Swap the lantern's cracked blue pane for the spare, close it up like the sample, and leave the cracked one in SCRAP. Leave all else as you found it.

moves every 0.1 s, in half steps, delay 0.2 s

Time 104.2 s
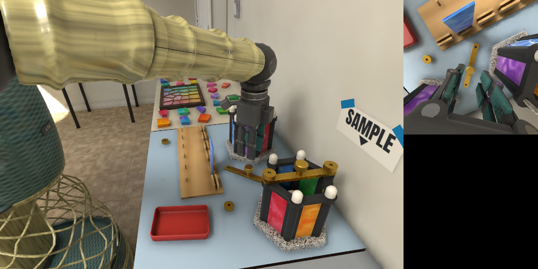C532 R528586384501600501560499580036e447500300

R483418563498520501500
R483434572500522500500
R484456565500522500500
R486474554500520500500
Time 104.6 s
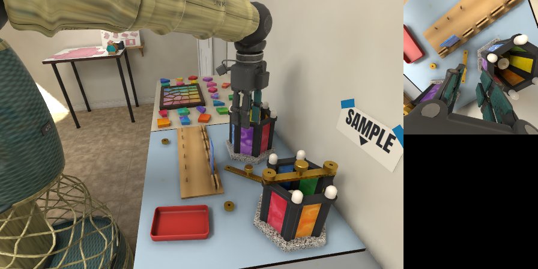C532 R525569396500600500571500570036e446490309

R490496543500514500500e506494530
R491512536500508500500
R496522521500504500500
R499520507500502500500
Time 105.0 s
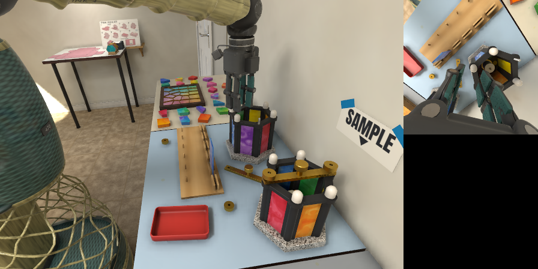C532 R522567406500600500578500562036e446488316

R498512501
hold
hold
hold
